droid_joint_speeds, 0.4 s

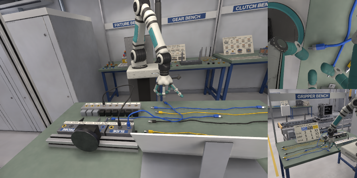R joints -29 13 135 0 32 76, 379 181 66, 0 0 -100, 69 -72 0, 33, tips 0 -24 133, 112 -37 130, 14 20 133, -14 20 133, -112 -36 130. Torso joints 659. Base. Camera 1152 87 473, -90 -14 -41, -10 99 -11

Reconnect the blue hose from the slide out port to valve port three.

[0.02, 0.38, -0.15, 0.00, -0.24, 0.72, 0.79, 0.000, 0.000, 0.000, 0.000, 0.000, 0.000, 0.000, 0.000, 0.000, 0.000, 0.000, 0.000, 0.000, 0.000, 0.000, 0.000, 0.000, 0.000, 0.000]
